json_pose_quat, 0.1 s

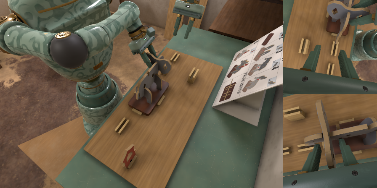R 422 117 169, 49 8 -87, 17 -99 1, 40. L 460 263 240, 9 -49 -87, -99 -17 -1, 40. Camera 771 -308 681, -42 41 -81, 75 66 -5
{"right": {"position": [0.422, 0.117, 0.169], "rotation": [0.018, -0.963, -0.083, -0.257], "gripper": 0.040}, "left": {"position": [0.460, 0.263, 0.240], "rotation": [0.162, 0.737, -0.625, 0.200], "gripper": 0.040}}

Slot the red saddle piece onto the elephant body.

{"right": {"position": [0.419, 0.117, 0.176], "rotation": [0.018, -0.963, -0.082, -0.256]}}
